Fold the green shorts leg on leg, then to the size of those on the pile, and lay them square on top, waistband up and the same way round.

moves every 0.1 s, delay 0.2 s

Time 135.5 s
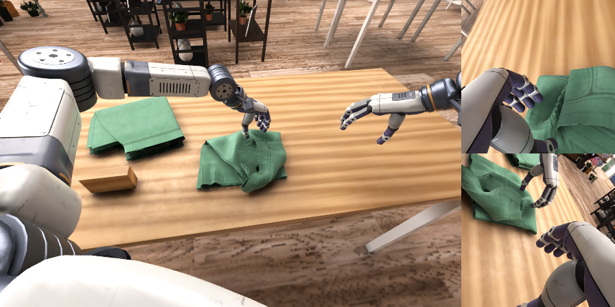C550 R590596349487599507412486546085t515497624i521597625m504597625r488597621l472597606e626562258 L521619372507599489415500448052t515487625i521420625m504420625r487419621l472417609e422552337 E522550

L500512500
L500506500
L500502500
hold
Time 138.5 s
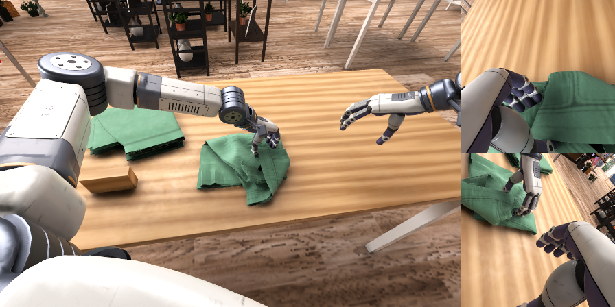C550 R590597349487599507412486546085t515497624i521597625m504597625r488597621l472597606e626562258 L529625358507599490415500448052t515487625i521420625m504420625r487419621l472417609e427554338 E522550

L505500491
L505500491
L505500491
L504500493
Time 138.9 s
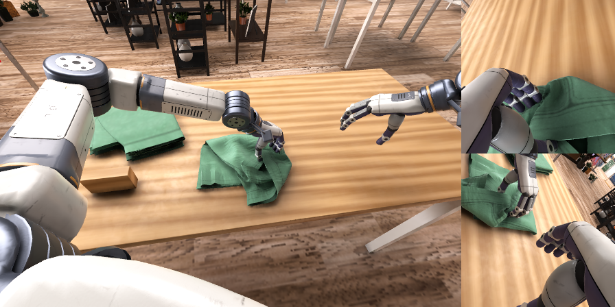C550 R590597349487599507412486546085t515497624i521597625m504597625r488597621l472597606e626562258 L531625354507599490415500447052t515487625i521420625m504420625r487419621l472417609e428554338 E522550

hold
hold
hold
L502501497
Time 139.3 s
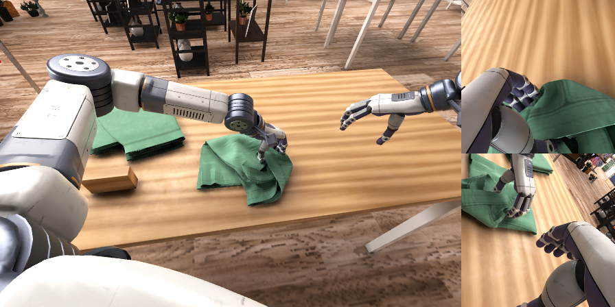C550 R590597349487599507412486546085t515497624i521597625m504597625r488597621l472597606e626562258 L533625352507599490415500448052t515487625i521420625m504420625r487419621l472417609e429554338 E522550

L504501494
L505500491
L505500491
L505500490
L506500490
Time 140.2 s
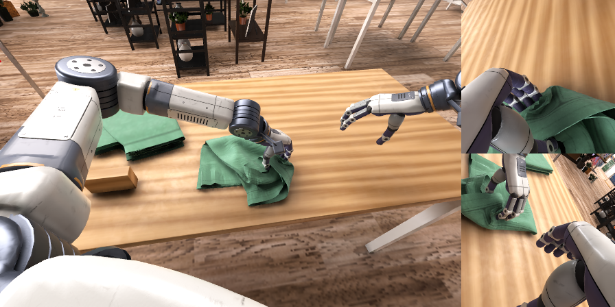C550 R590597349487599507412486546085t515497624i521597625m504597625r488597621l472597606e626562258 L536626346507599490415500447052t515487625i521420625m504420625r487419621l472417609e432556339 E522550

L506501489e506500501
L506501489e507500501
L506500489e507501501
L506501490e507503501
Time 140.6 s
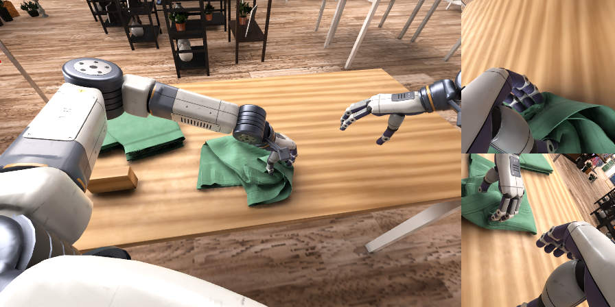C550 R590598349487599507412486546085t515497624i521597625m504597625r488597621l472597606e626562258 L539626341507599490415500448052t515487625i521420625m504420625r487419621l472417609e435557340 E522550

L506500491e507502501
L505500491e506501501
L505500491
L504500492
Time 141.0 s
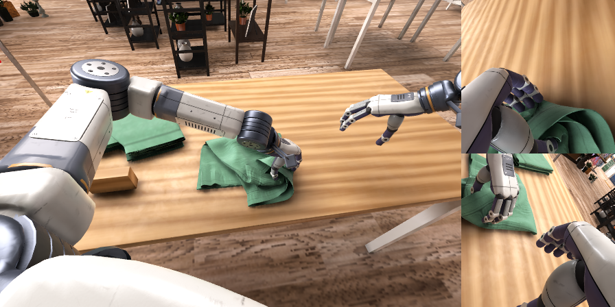C550 R590597349487599507412486546085t515497624i521597625m504597625r488597621l472597606e626562258 L541626338507599490415500448052t515487625i521420625m504420625r487419621l472417609e437558340 E522550

hold
hold
hold
hold
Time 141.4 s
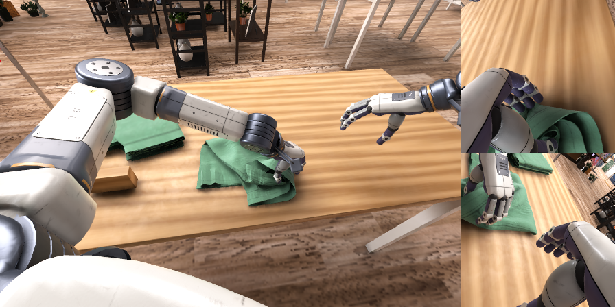C550 R590597349487599507412486546085t515497624i521597625m504597625r488597621l472597606e626562258 L543626335507599490415500448052t515487625i521420625m504420625r487419621l472417609e438557340 E522550

hold
L501497500
L501493500
L500490500
L500489500
L500488500
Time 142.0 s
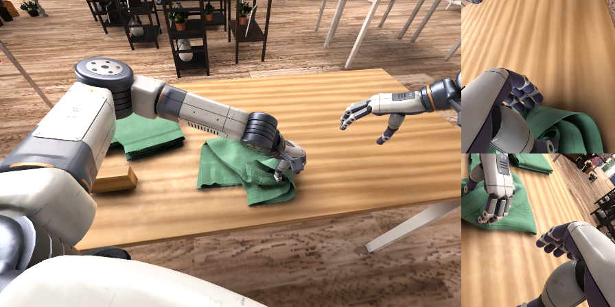C550 R590597349487599507412486546085t515497624i521597625m504597625r488597621l472597606e626562258 L543624335507599490415500448052t515487625i521420625m504420625r487419621l472417609e439557340 E522550

L500487501
L500486501
L500485501
L499485501
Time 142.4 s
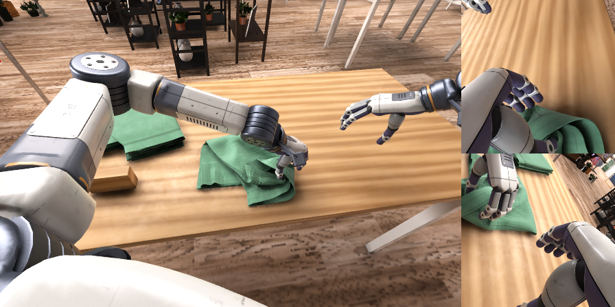C550 R590597349487599507412486546085t515497624i521597625m504597625r488597621l472597606e626562258 L543620335507599490415500448052t515487625i521420625m504420625r487419621l472417609e438554340 E522550

Re500500500 L499485502500501500500i500499500m500499500r500499500l500499500e498488500
L495485505500502500500e493486499
Re500500500 L491485510500504500500t500501500l500499500
L484485515500505500500i500499500m500499500r500499500
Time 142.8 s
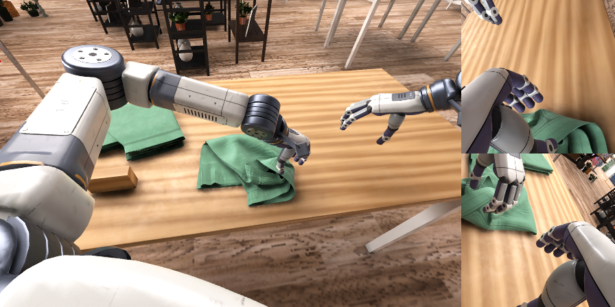C550 R590597349487599507412486546085t515497624i521597625m504597625r488597621l472597606e626561258 L542613335507599490414500448053t515487625i521419625m504419625r487419621l472417609e436549340 E522550

L480487519500505500500t500502500i500499500m500499500r500499500l500499500
L478487523500505500500t500501500
L477492523500505500500t500501500i500499500m500499500r500499500l500499500e477494493
L480496523500505500500e481495494
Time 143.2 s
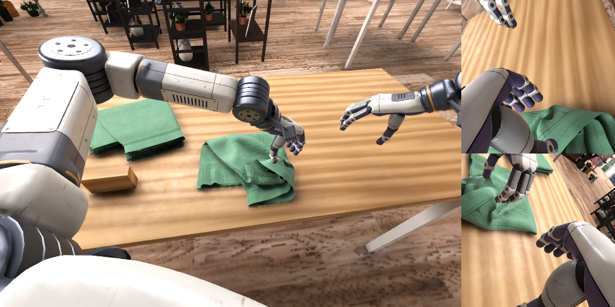C550 R590597349487599507412486546085t515497624i521597625m504597625r488597621l472597606e626562258 L537608341506599490412500453054t515488625i521419625m504418625r487418621l472416609e430547339 E522550

L482499523500505500500t500501500i500499500m500499500r500499500l500499500
L484501523500505500500i500499500m500499500
L484503522500505500500t500501500i500499500m500499500r500499500
L486502522500504500500
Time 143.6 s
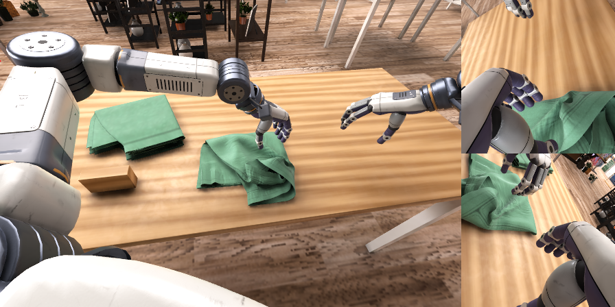C550 R590596349487599507412486546085t515497624i521597625m504597625r488597621l472597606e626562258 L528605351505599489408500461056t515489625i521418625m504417625r487417621l472414609e421546336 E522550

L487503522500504500500t500501500i500499500m500499500r500499500
L488503520500504501500
L489504518500503501500t500501500i500499500r500499500l501499500
L491504516500503500500
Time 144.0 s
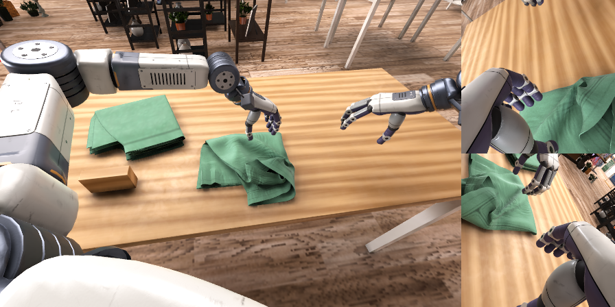C550 R590596349487599507412486546085t515497624i521597625m504597625r488597621l472597606e626562258 L522606360505599489406501466058t515490625i521417625m504416625r487416621l472414609e418548335 E522550

L493504513
L496502508500501500500
hold
hold
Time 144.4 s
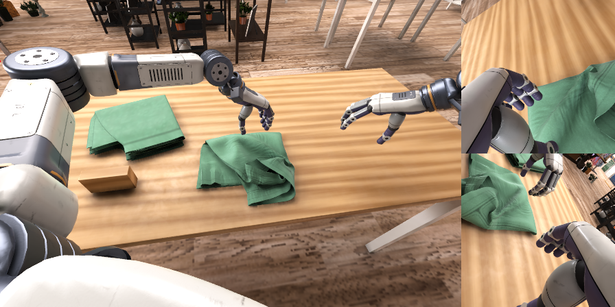C550 R590596349487599507412486546085t515497624i521597625m504597625r488597621l472597606e626562258 L519607366504599488405500469059t515490625i521416625m504416625r487415621l473413609e418550335 E522550

hold
L500500500
L500501499
L503505495
L506510490
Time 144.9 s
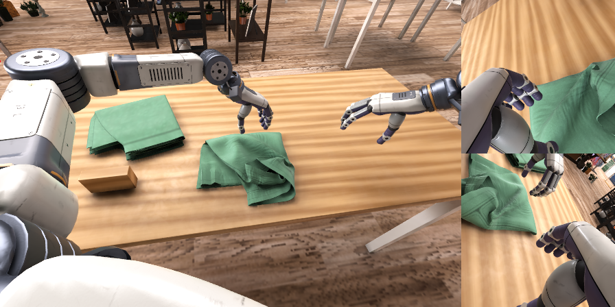C550 R590596349487599507412486546085t515497624i521597625m504597625r488597621l472597606e626562258 L518608367504599488405500470059t515490625i521416625m504416625r487415621l473413609e418550335 E522550

L507512487
L507513487e502500501
L506513488
L505513490
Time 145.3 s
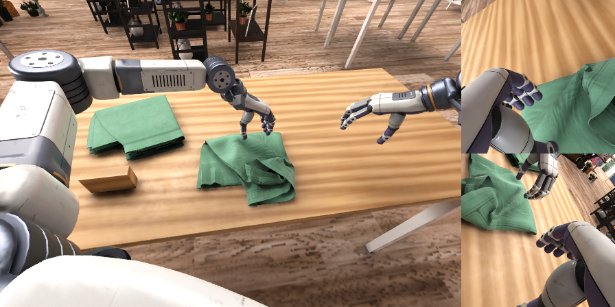C550 R590596349487599507412486546085t515497624i521597625m504597625r488597621l472597606e626562258 L521612362504599488405500470059t515490625i521416625m504416625r487415621l473413609e419551335 E522550

L504514492
L503514494
L502514496
L501515498
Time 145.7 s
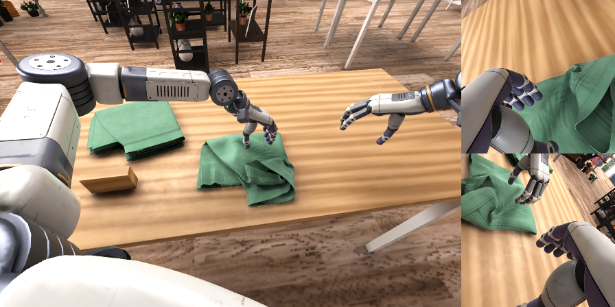C550 R590597349487599507412486546085t515497624i521597625m504597625r488597621l472597606e626562258 L523618359504599488405500470059t515490625i521416625m504416625r487415621l473413609e420553336 E522550

L501516499
L501516499
L501514499
L501511498
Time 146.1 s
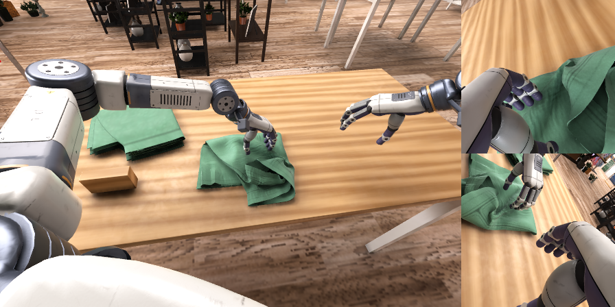C550 R590597349487599507412486546085t515497624i521597625m504597625r488597621l472597606e626562258 L523623358504599488405500470059t515490625i521416625m504416625r487415621l473413609e421556336 E522550

L501506496
L502503494e502496501
L503501490e502496501
L505500487
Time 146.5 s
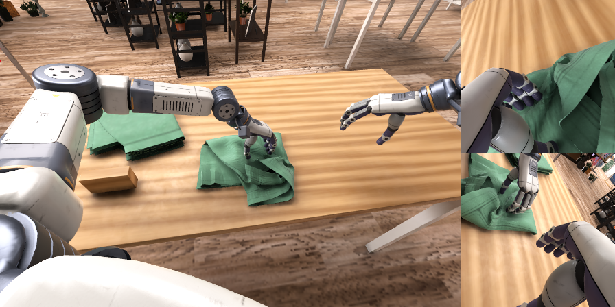C550 R590597349487599507412486546085t515497624i521597625m504597625r488597621l472597606e626562258 L524628356504599488405500470059t514490625i521416625m504416625r487415621l473413609e422557336 E522550

L505501484t501501500
L505501483
L505501483
L505500485
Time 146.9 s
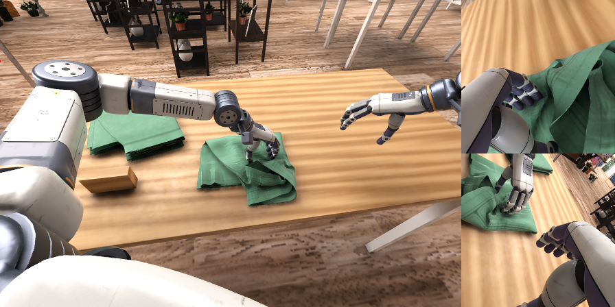C550 R590597349487599507412486546085t515497624i521597625m504597625r488597621l472597606e626562258 L525627351504599489405500470060t515491625i521416625m504416625r487415621l473413609e422556336 E522550

L505500486
L504500486
L504500486
L504500487
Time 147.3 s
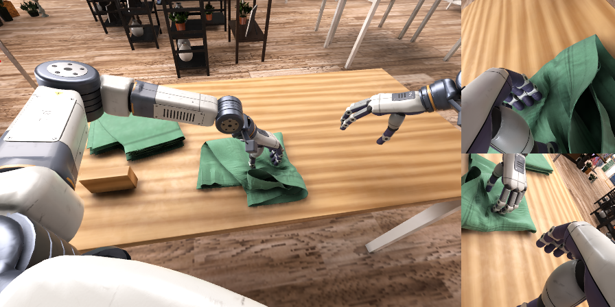C550 R590597349487599507412486546085t515497624i521597625m504597625r488597621l472597606e626562258 L527627345504599488405500470060t515491625i521416625m504416625r487415621l473413609e423557337 E522550

L504500487
L504499488
L504499488t502499499
L504499489
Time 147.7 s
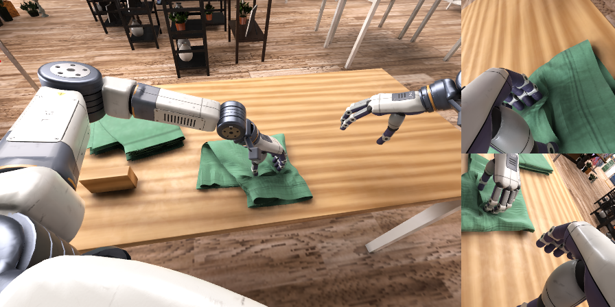C550 R590597349487599507412486546085t515497624i521597625m504597625r488597621l472597606e626562258 L529627340504599488405500470060t515491624i521416625m504416625r487415621l473413609e424557337 E522550

L504500488e503499501
L503500490t501500500e503499501
L502500494t499500501e503498501
hold
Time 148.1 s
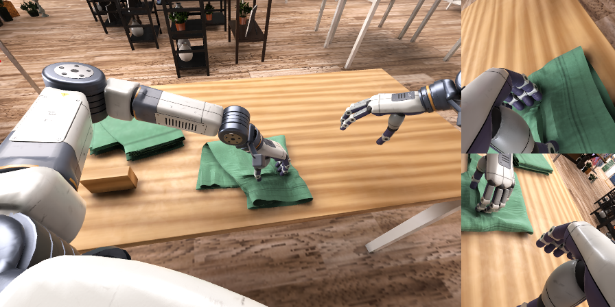C550 R590597349487599507412486546085t515497624i521597625m504597625r488597621l472597606e626562258 L530628335504599488405500470059t516490624i521416625m504416625r487415621l473413609e425558337 E522550

hold
hold
L500499499t500501500m500499500
L500494499501499500500
L500489499501498500500i500499500r500499500
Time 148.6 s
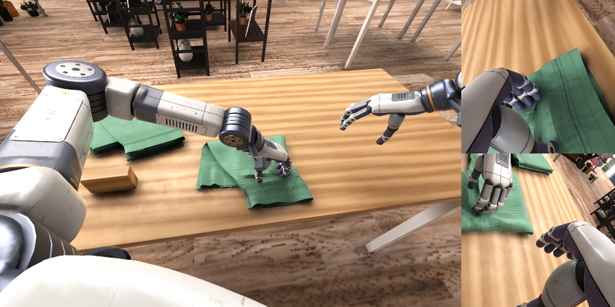C550 R590597349487599507412486546085t515497624i521597625m504597625r488597621l472597606e626562258 L531627334504599488405500470060t515490625i521416625m504416625r487415621l473413609e426557338 E522550

L500485499501498500500
L500484498501498501500l500499500
L500484499502497501500
L500484500502496501500t500501500i500499500m500499500r500499500l500499500
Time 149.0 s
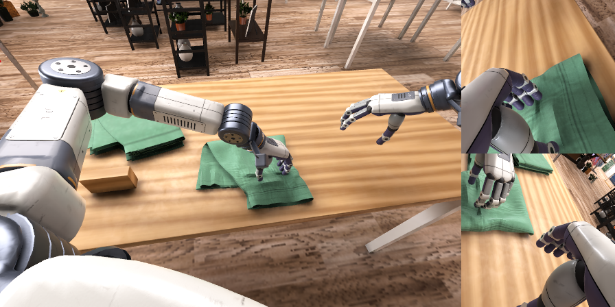C550 R590597349487599507412486546085t515497624i521597625m504597625r488597621l472597606e626562258 L531623334504599490405500468061t515491624i521415625m504415625r487415621l473413609e425556337 E522550

L498484500501493500500
L496484502501490501500t500502500i500498500m500498500r500498500l500499500
L491484505501488501500
L487484508501488501500t500502500i500498500m500498500r500498500l500498500
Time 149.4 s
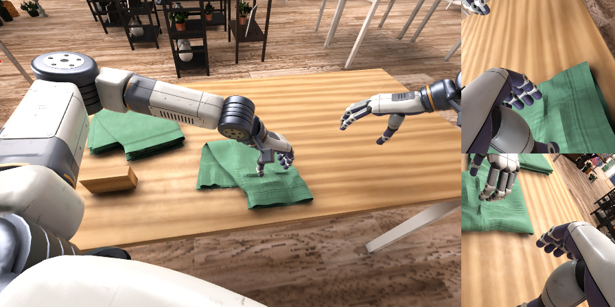C550 R590597349487599507412486546085t515497624i521597625m504597625r488597621l472597606e626562258 L530616334504600492408500460062t515492624i521414625m504414625r487414621l473411609e425553337 E522550

L483484511501487501500t500502500
L480484513502486501500t500502500i500498500m500498500r500498500l500498499
L477485515502486501500t500502500e483489493
L475487516501486501500t500502500i500498500m500498500r500498500l499497499
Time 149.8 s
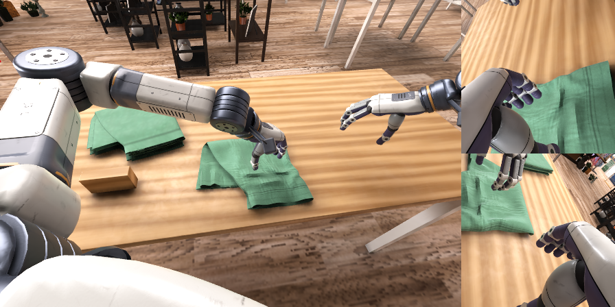C550 R590597349487599507412486546085t515497624i521597625m504597625r488597621l472597606e626562258 L523609338504600495418500442067t515494625i521412625m504412625r487411621l473411609e419549335 E522550

L474489517501486501500l499496499
L475492516501486501500t500502500i500498500m500498500r500498500l499495498
L476493516501486501500t500502500
L477495516501486501500t500503500i500498500m500497500r500498500l500497499
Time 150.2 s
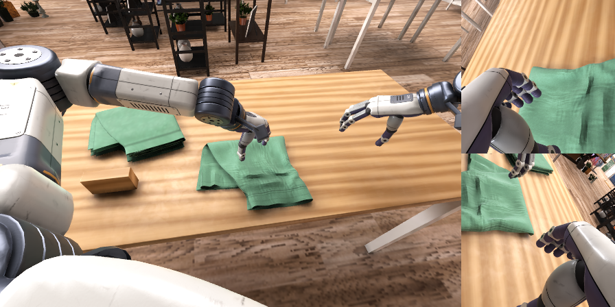C550 R590598349487599507412486546085t515497624i521597625m504597625r488597621l472597606e626562258 L514606344503600497430500429070t515496625i521410625m504410625r487410621l473409609e413548333 E522550

L478496517501487501500
L478496517500487501500t500502500i500498500m500498500r500498500l499496498
L478497517500487501500
L478497517500487501500t500502500i500498500m500498500r501498500l500497499
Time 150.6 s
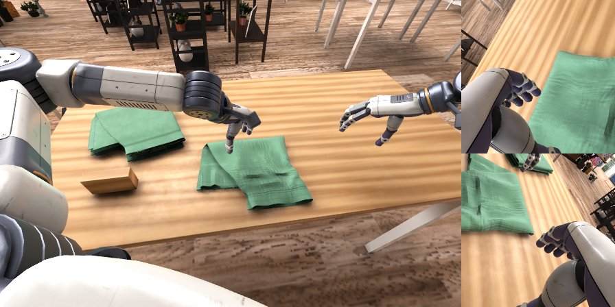C550 R590598349487599507412486546085t515497624i521597625m504597625r488597621l472597606e626562258 L505603351503600499445501417076t515499625i521408625m504408625r487408621l473407608e407548330 E522550

L478498517501487502500e491495494
L478498517501488501500t500502500i500498500m500498500r500498500
L479498516500489501500l500498499
L479498516500490501500t500502500i500498500m500498500r500498500l500498499
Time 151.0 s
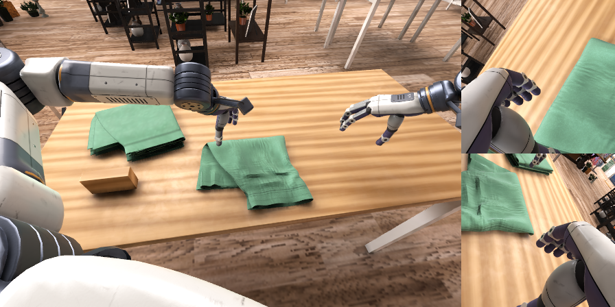C550 R590597349487599507412486546085t515497624i521597625m504597625r488597621l472597606e626561258 L496601358501600500461500408080t515501625i521406625m504406625r488406621l472405607e403546327 E522550

L480500516500490501500t500501500
L482500514501491501500
L490500509501494501500
hold
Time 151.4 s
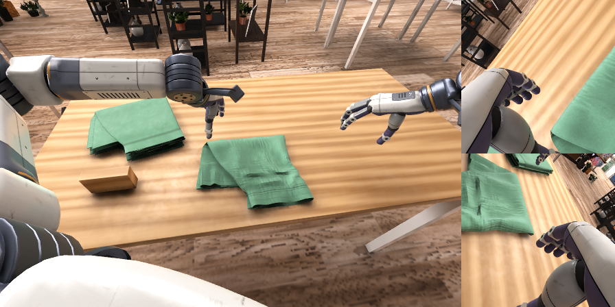C550 R590596349487599507412486546085t515497624i521597625m504597625r488597621l472597606e626562258 L488601365501600500475500403084t515503625i521404625m504404625r488404621l473404607e399546324 E522550

L500500500
hold
hold
R494500503499502500500t500501500i500499500m500499500r500499500 L501501501500500499500l499499500
R488500507499504500500l500499500 L502502501499499499500i500501500r500501500
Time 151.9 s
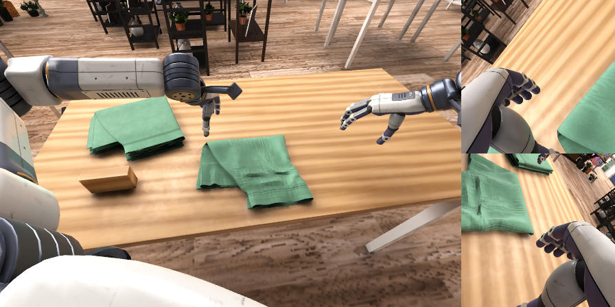C550 R590597349487599507412486546085t515497624i521597625m504597625r488597621l472597606e626562258 L486600366500600501478500402084t515503625i521404625m504404625r488403621l473404607e398546324 E522550

R482500510499506499500t500506501i500497501m500498500r500499500 L503503501499498499500t500495500i500503500m501502500
R480501511498507499500t500501500i500499500m500499500r500498500l500499500 L503504501499498499500t500499500i500501500m501500500r500502500l500501500
R478501511498508500500t500505500i500497500m500499500 L504504501500498498500t500496500i500503500m500502500r500501500
R476502512498509500500t500499499i500499499m500498500l500499501 L504505502500498498500t500501500i500501500m500501500r500502500
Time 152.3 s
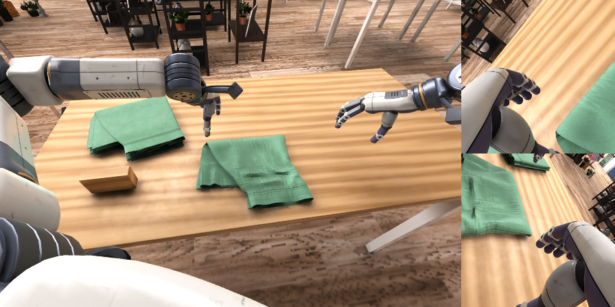C550 R586597352488599506415487550082t515499625i521595626m504596625r488596621l473596606e625562260 L486601366501600500480500402082t515501625i521405625m504404625r488404621l472403606e399546324 E522550

R475503513498510500500t500503500i500499500 L504505502500498498500t500495500i500503500m500502500r500501500
R473504514498510500500t499500500m500499500r500498500e491494514 L504506502499497498500t500501500i500501500m500501500r500502500l500501501
R472505514497511499500t500499500m500499500 L504507502499497498500t500495500i500503500m500502500
R472505514497511499500t500501500r500498500l500498501 L504508501499497498500t500501500i500501500m500501500r500502500l500502501
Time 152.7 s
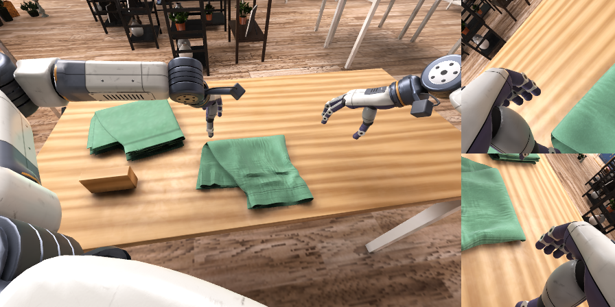C550 R576597357489599504422489561077t515501624i521593625m504594625r488595621l473596607e622561264 L488603367503600499482500402077t515499625i521407625m504406625r488406621l472405606e400547325 E522550

R472506514498512500500t500505500i500497500m500499500 L504509501499497498500t500496500i500503500m500501500
R473507514498512500500t500501500i500498500m500498500r500498500 L504509501500497498500t500500499i500501500m500503500r500502500l500502501
R473507513497512499500t500504500i500498500m500498500 L503509501500497497500t500496500i500503500m500501500
R474508512497512499500t500499500i500501500m500499500r500498500l500499501 L502510501499497497500t499500500i500501500m500503500r500502500l500502501
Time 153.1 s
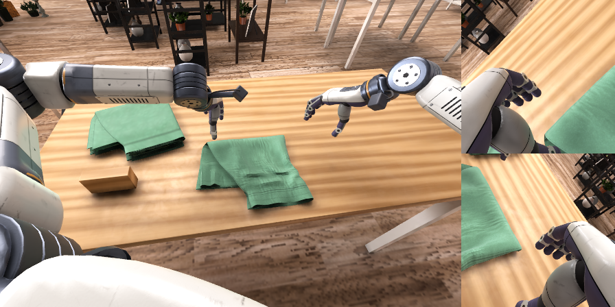C550 R564600363490600501434492575072t515504624i521591626m504593625r488593621l473593608e616559271 L490607368507600498487499401072t515496625i521410625m504407625r488408621l472407608e402549327 E522550

R475509511497513500500t500505500i500498500m500499500e486493514 L502510501499497498500t500501500
R476510510497512500500t500499500i500501500r500498500l500498501e486492513 L502510501500497499500t500501500m499500500r500502500
R479511510498511500500t500504500i500498500m500499500 L502510500500498499500m500502500
R480512509498509500500t500499500i500498500m500497500r500498500 L501511500t500499500i500501500m500501500l500501500
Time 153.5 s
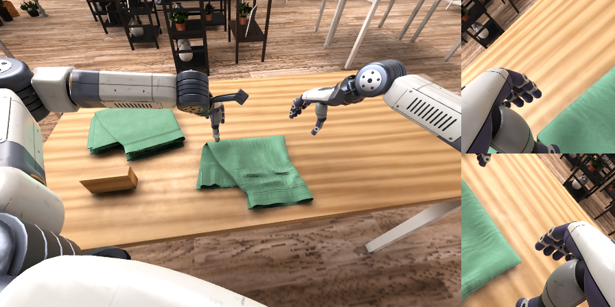C550 R555604367491600499446496584070t515506625i521591626m504591625r488591621l473592608e612557276 L491611368510599497491498400069t515495624i521412625m504410625r488410621l472408608e403551327 E522550

R481515508498508500500t500504500i500498500m500499500 L501512500499499499500t500494500i500503500m500502500
R483518507498507500500t500499500i500498500m500497500l500499500 L501512500t500499500i500501500m500501500r500501500l500501500
R485520506498506500500t500504500m500499500 L501511500500499499500t500495500i500503500m500502500e504500502
R486520505498506501500t500499500i500501500r500499500l500499500 L501511500500499500500t500501500i500499500r500502500e504502502
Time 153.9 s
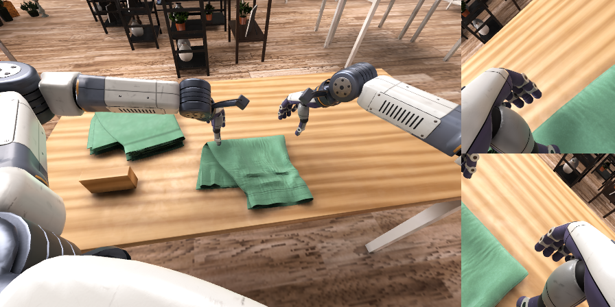C550 R545609371491599496459500591065t515508625i521589626m504589625r488588621l473591609e604557282 L492615368511599497494498400065t515492624i521414625m504412625r488411621l472410609e404553328 E522550

R489520505499506501500i500499500m500499500 L501510500500499500500i500499500e504503502
R490519504499505500500t500499500i500501500m500499500 L500510500i500499500m500501500l500501500
R492516503499504500500t500499500i500498500m500498500 L500508500500499499500
R493512502499503500500m500499500 L500507500
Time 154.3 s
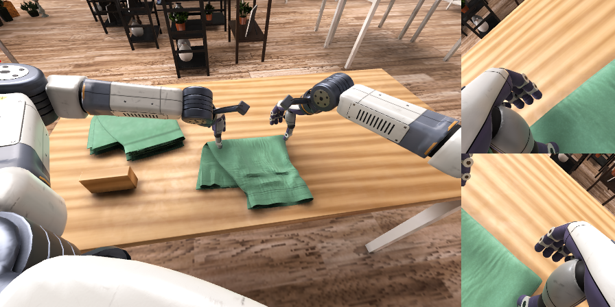C550 R540616373489599495466501594065t515508625i521588626m504588625r488588621l473589609e600560285 L492619368512599497495498400064t515492624i521413625m504413625r488413621l472410609e405554328 E522550

R496507501
hold
hold
hold
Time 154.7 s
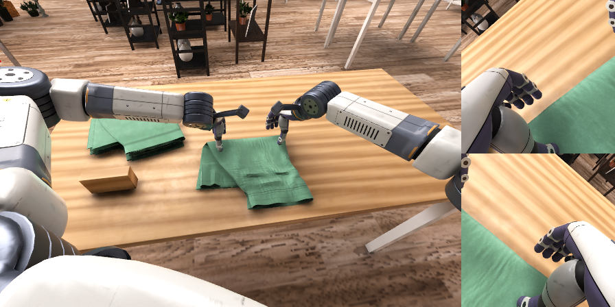C550 R537622374489599494470503595064t515508625i521586626m504587625r488588621l473589609e597562286 L492622368513599497495498400064t515493624i521413625m504414625r488413621l472411609e405555328 E522550

R500503500 L500503500
R500506500 L500506500
R499509499 L500509500
R499510499 L500510500
R499511499 L500511500
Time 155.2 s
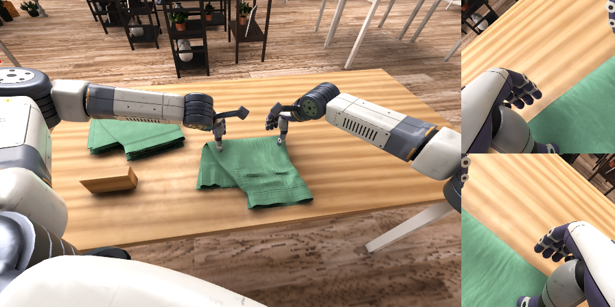C550 R537623374489599494470503595064t515508625i521586626m504587625r488588621l473589609e597563286 L492623368513599497496498400064t515493624i521413625m504414625r488413621l472411609e405555328 E522550

R499511499 L500511500
R499511499 L500511500
R499511500 L500511500
R499509500 L500509500
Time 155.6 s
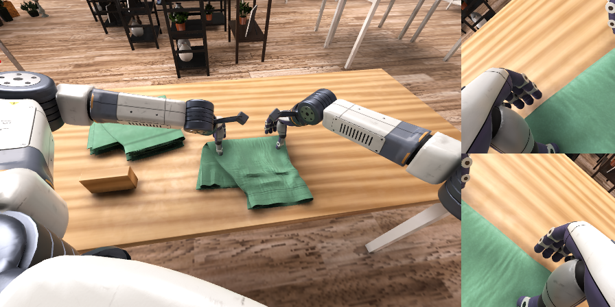C550 R537627374489599494470503595064t515508625i521586626m504587625r488588621l473589609e596565286 L492627368512599497495498400064t515493624i521413625m504414625r488413621l472411609e405557329 E522550

R499507499 L500508500
R499505499
Lt500499500
Rt501499500
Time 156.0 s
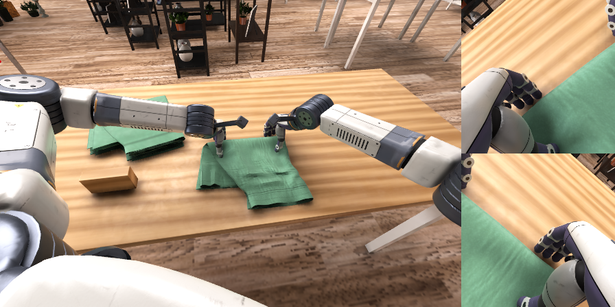C550 R537630374489599494470503595064t514508625i521586626m504587625r488588621l473589609e596567287 L492630368513599497496498400065t515493624i521413625m504414625r488413621l472411609e406559329 E522550

hold
Rt502499500
R500504500t501500500r500496500l500496500 Lt500498500i500501500r500505500l500504500
R500504499t501505500i500498500m500499500r500494500l500494500 L500505499t500494500i500503500m500502500r500506500l500506500
R501504498t501504500i500496500m500495500r500496500l500497500 L500505498t500495500i500505500m500505500r500503500l500503500
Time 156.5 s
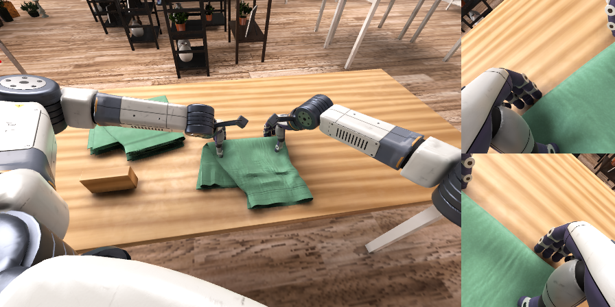C550 R537630374489599494470503595063t514508624i521586626m504587625r488587621l473588609e595567287 L492630368513599496496497400064t515493624i521413625m504414625r488414621l472413609e406559329 E522550

R501504498t501501500i500501500m500499500r500497500l500498500e504499497 L499505497t500494500i500502500m500501500r500503500l500502500
R501504498t501506500i500498500m500499500r499497500l500498500e503498499 L499505497i500504500m500504500
R501504497t501504500i500496500m500496500 L499505498t501496500m500501500r500504500l500504500
R501504497t501505500r500497500l500497500 L499505498t501491500i500505500m500503500r499504500l500504500
